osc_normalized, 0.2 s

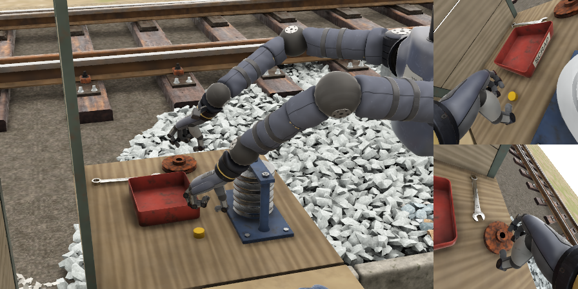R 687 -295 70, 0 1 -100, 85 -53 0, 30, tips 16 16 107, 16 79 108, 6 43 74, -10 40 66, -21 39 60. L 646 78 71, -1 0 -100, -93 36 1, 26, tips 17 -18 107, 16 -75 108, 6 -43 74, -10 -40 66, -21 -39 60. Base. Camera 715 1505 929, -6 -90 -42, -100 7 -1

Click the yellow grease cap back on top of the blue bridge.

[0.075, -0.088, -0.065, -0.011, -0.002, -0.042, 0.36, 0.000, 0.000, 0.000, 0.000, 0.000, 0.000, 0.000, 0.000, 0.000, 0.000, 0.000, 0.000, 0.000, 0.000, 0.000, 0.066, 0.002, -0.092, 0.008, -0.006, 0.421, 0.45, 0.000, 0.000, 0.000, 0.000, 0.000, 0.000, 0.000, 0.000, 0.000, 0.000, 0.000, 0.000, 0.000, 0.000, 0.000, 0.000, 0.000, 0.000]
